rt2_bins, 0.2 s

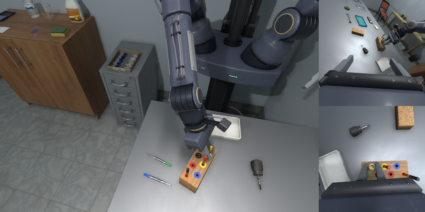R 572 73 77, 4 44 -90, 100 -8 0, 22. L 352 321 220, 73 -45 -51, -30 -88 36, 110. Camera 888 75 632, -57 -32 -75, -45 89 -3

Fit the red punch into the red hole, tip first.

0 128 128 141 128 128 128 205 128 128 128 128 128 128 0
